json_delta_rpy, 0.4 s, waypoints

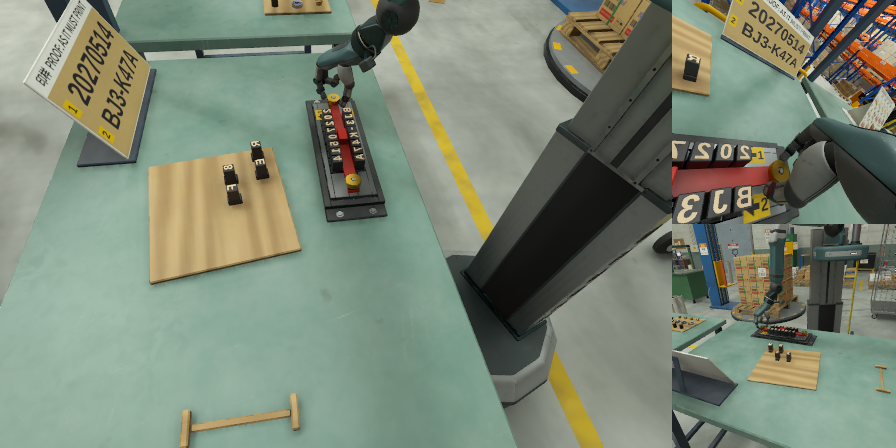R 352 -434 49, 2 1 -100, 51 -86 0, 21, tips 15 22 124, 15 72 125, 6 44 72. Base. Camera 717 200 555, -32 -51 -80, -88 48 4

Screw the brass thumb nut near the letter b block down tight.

{"arm": {"position": {"x": -0.1, "y": 0.3, "z": -0.5}, "rotation": {"roll": 2.3, "pitch": -3.4, "yaw": -6.1}, "thumb": {"thumb_x": -0.3, "thumb_y": -0.5, "thumb_z": 0.0}, "index": {"index_x": -0.1, "index_y": -0.6, "index_z": 0.0}, "middle": {"middle_x": 0.0, "middle_y": 0.2, "middle_z": 1.0}}}
